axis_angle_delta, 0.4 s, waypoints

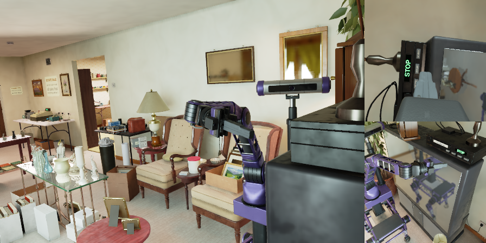R 595 363 1432, 20 97 -16, 0 -16 -99, 0. Camera 1203 785 1593, -66 -73 -16, -73 68 -8

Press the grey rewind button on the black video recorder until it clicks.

position: 2.8 8.0 1.1; rotation: 0.98 -0.14 -0.13 13.3; gripper: 0.0
